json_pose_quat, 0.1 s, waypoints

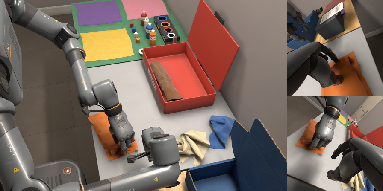R 485 -298 108, 2 8 -100, 13 99 8, 20, tips 17 21 124, 26 71 125, 6 44 75, -13 41 66. L 409 -187 19, -1 0 -100, -36 93 1, 22, tips 17 -20 124, 26 -73 125, 6 -43 75, -13 -40 67. Base. Camera 300 -844 971, 20 67 -72, 96 -28 1
{"right": {"position": [0.485, -0.298, 0.108], "rotation": [0.006, 0.066, 0.997, 0.041], "gripper": 0.020, "thumb": [0.017, 0.021, 0.124], "index": [0.026, 0.071, 0.125], "middle": [0.006, 0.044, 0.075], "ring": [-0.013, 0.041, 0.066]}, "left": {"position": [0.409, -0.187, 0.019], "rotation": [0.002, 0.184, -0.983, -0.003], "gripper": 0.022, "thumb": [0.017, -0.020, 0.124], "index": [0.026, -0.073, 0.125], "middle": [0.006, -0.043, 0.075], "ring": [-0.013, -0.040, 0.067]}, "base": [0.000, 0.000, 0.000]}

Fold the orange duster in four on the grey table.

{"right": {"position": [0.484, -0.297, 0.108], "rotation": [0.007, 0.062, 0.997, 0.045], "gripper": 0.021, "thumb": [0.017, 0.022, 0.124], "middle": [0.006, 0.043, 0.074], "ring": [-0.013, 0.041, 0.067]}, "left": {"position": [0.408, -0.187, 0.017], "rotation": [0.001, 0.183, -0.983, 0.000], "gripper": 0.021, "middle": [0.006, -0.044, 0.074]}}
